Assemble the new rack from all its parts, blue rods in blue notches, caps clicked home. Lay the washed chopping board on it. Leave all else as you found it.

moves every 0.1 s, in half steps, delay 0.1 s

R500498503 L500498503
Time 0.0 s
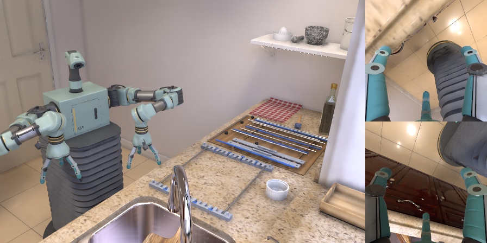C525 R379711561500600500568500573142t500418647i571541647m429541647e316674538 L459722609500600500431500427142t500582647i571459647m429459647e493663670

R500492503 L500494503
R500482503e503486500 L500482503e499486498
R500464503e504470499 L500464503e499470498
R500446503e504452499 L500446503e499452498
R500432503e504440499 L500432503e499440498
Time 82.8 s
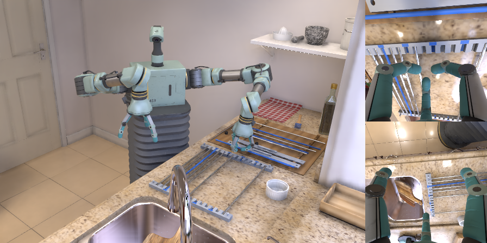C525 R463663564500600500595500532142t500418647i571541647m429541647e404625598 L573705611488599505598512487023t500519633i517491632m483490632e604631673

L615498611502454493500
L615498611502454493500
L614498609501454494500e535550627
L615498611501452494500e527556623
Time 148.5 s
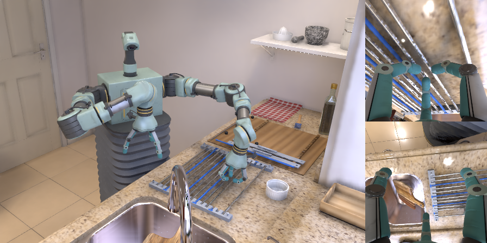C525 R469676556500600500595500530142t500418647i571541647m429541647e406641536 L558716565485598509581518444023t500520633i517491632m483490633e565642629

L538440618
L545468640498500497500
L547486653498500497500
L545494657496502495500
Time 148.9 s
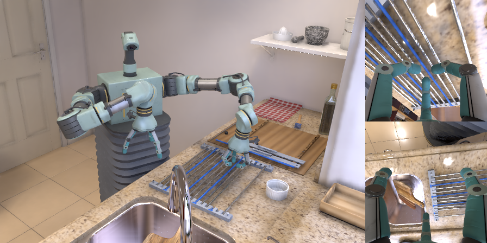C525 R468676556500600500595500530142t500418647i571541647m429541647e406641536 L562706579487599509581516444023t500520633i517491632m483490633e572635644

L541496658e540496653
L536496659496502495500
L534496658
L530498661498502494500
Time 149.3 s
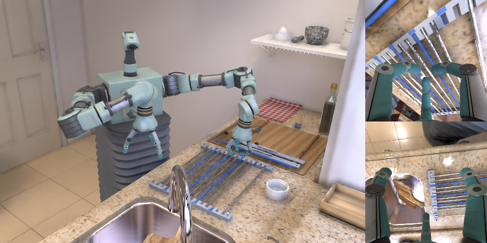C525 R469676556500600500595500530142t500418647i571541647m429541647e406641536 L569705602489599507581513443023t500520633i517491632m483490633e579634668

L526498662
L522498663498502494500
L519498662
L513498661496502495500
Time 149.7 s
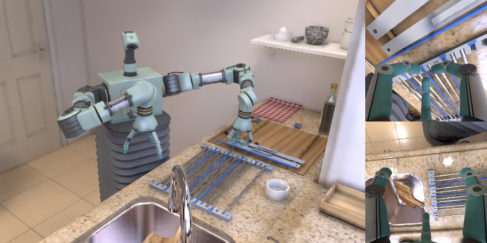C525 R469676556500600500595500530142t500418647i571541647m429541647e406641536 L574705626492600505581510442023t500520633i517491632m483490633e579638694

L510498661
L506498662498502494500
L505498663
L500498664498500494500
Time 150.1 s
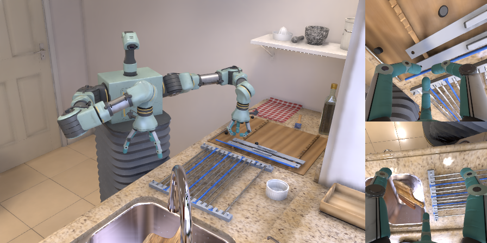C525 R469676556500600500595500530142t500418647i571541647m429541647e406641536 L576705651494600503581507441023t500520633i517491632m483490633e573650719

L497498664
L493498665499500496500e395542629
L491496666499500496500e384512628
L492506663500502493500e376488621
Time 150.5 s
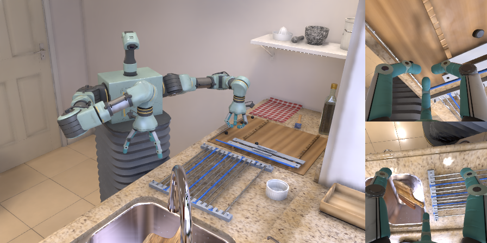C525 R469676556500600500595500530142t500418647i571541647m429541647e406641536 L576706674496600501581503441023t500520633i517491632m483490633e559665739

L490522654
L491546626501502494500
L493566583
L496564544500500497500
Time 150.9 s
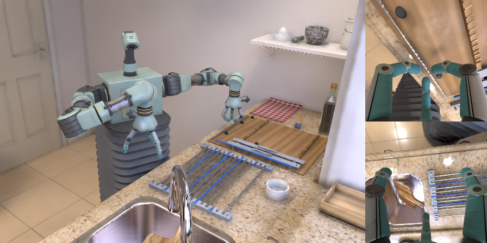C525 R469676556500600500595500530142t500418647i571541647m429541647e406641536 L575709697499600500580501440023t500520633i517491632m483490633e540665756

L498546517
hold
hold
hold
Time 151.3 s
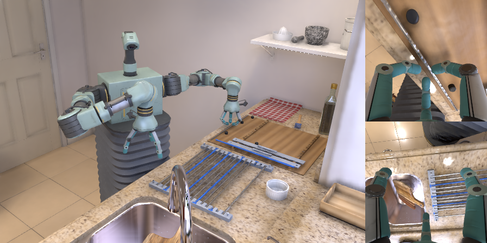C525 R469676556500600500595500530142t500418647i571541647m429541647e406641536 L575717703500600500580500440023t500520633i517491632m483490633e534667760

hold
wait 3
L497498500
L496496498
hold
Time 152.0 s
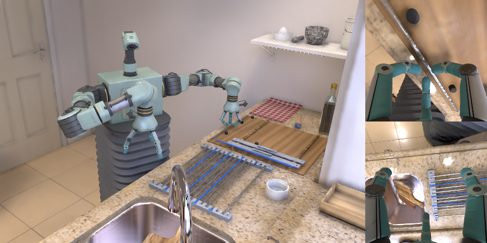C525 R469676556500600500595500530142t500418647i571541647m429541647e406641536 L575718703500600500580500440023t500520633i517491632m483490633e534667760

L497496500
hold
hold
L498506501e504510495
L497514500
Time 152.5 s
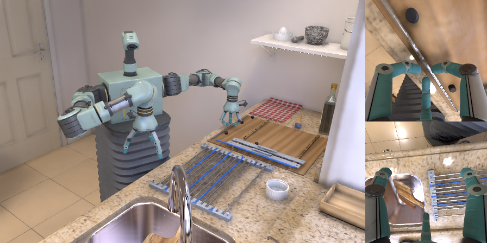C525 R469676556500600500595500530142t500418647i571541647m429541647e406641536 L574718703500600500580500440023t500520633i517491632m483490633e534667760

L496520501
L496520501
L497514502
hold
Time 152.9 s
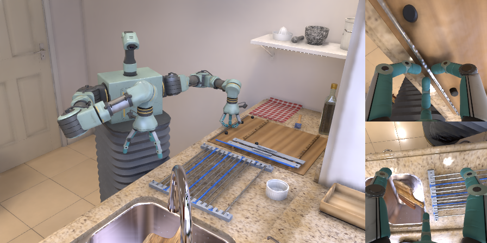C525 R469676556500600500595500530142t500418647i571541647m429541647e406641536 L574721703500600500580500440023t500520633i517491632m483490633e534669759

hold
hold
hold
Lt500494500i496502500m504503500
hold
